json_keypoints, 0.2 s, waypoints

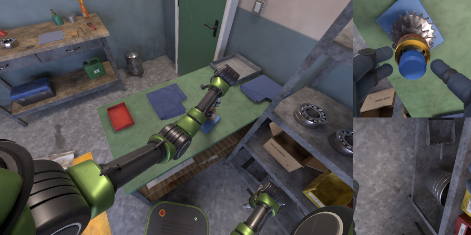R 288 -399 722, 32 -27 -91, 68 -60 42, 126, tips 0 -75 146, 12 74 147, -12 74 147. L 690 -107 1034, 0 0 -100, 98 22 0, 44, tips 0 31 145, 12 -31 147, -12 -31 147. Base. Camera 106 9 1642, 58 9 -81, 15 -99 0
{"right": {"points": [249.4, -366.5, 830.9, 238.3, -355.8, 691.3, 337.9, -443.0, 753.1], "thumb": [0.0, -74.9, 145.6], "index": [11.5, 73.7, 146.7], "middle": [-11.5, 73.7, 146.7]}, "left": {"points": [689.8, -106.8, 1154.1, 721.4, -99.7, 1034.2, 658.6, -114.0, 1034.1], "thumb": [0.0, 31.0, 145.3], "index": [11.5, -30.5, 146.7], "middle": [-11.5, -30.5, 146.7]}, "base": [0.0, 0.0, 0.000]}

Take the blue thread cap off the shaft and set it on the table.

{"right": {"points": [249.3, -366.7, 831.3, 238.0, -355.7, 691.7, 338.3, -442.3, 753.2], "index": [11.5, 73.6, 146.7], "middle": [-11.5, 73.6, 146.7]}, "left": {"points": [689.8, -107.0, 1154.3, 710.5, -102.4, 1034.3, 669.9, -112.0, 1034.2], "thumb": [0.0, 19.1, 145.3], "index": [11.5, -18.3, 146.7], "middle": [-11.5, -18.3, 146.8]}, "base": [0.0, -0.7, 0.000]}
